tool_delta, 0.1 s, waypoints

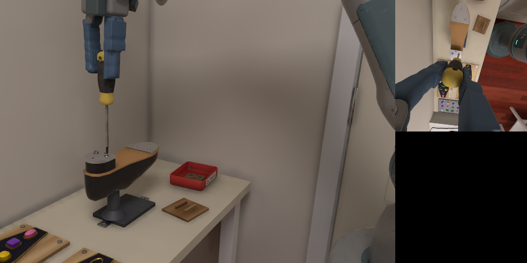R -161 103 715, -4 100 -4, 80 1 -60, 31. Camera 438, 1 28 96, 100 -4 0

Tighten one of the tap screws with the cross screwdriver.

R510499499497500419470
